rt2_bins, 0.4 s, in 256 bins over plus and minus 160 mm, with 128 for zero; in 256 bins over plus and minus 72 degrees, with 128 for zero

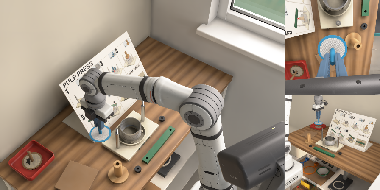R 525 62 1025, -1 0 -100, -100 -3 1, 11. Base. Camera -70 598 2061, 40 -54 -74, -80 -60 1

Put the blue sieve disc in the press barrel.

0 119 56 136 128 128 128 240 128 128 128
